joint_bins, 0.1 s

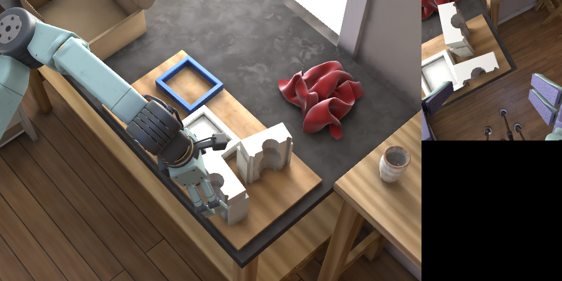R joints -8 110 74 112 83 87 -60, 540 -400 202, 24 -26 -94, -75 -67 0, 120. Torso joints 584. Camera 28 -721 1365, 44 27 -86, 49 -87 -3

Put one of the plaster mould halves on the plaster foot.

128 126 131 129 137 129 115 255 128
